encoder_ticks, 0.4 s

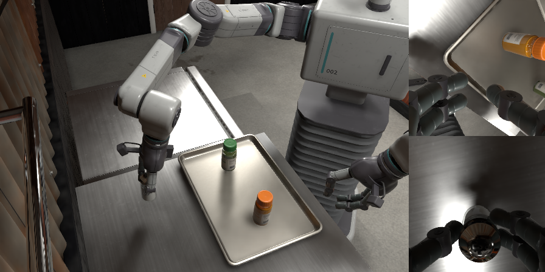R joints 118 39 -120 49 -80 79 -29, 736 -437 1007, 14 -20 -97, -82 -57 0, 27, tips 0 -22 145, 12 20 146, -12 24 147. L joints 104 27 -89 69 -67 77 -49, 636 7 1058, 0 -45 -89, 0 -89 45, 18, tips 0 18 145, 12 -17 146, -12 -17 146. Torso joints 226. Camera 1189 -88 1700, -67 -28 -69, -39 92 0
3386,2497,678,2603,1139,2951,1722,27,0,-22,145,12,20,146,-12,24,147,3229,2354,1034,2832,1288,2920,1485,18,0,18,145,12,-17,146,-12,-17,146,226

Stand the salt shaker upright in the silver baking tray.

3430,2560,699,2804,1120,2943,1682,12,0,7,131,12,-3,137,-12,-2,137,3228,2353,1034,2831,1288,2920,1484,17,0,18,146,12,-17,147,-12,-17,147,226
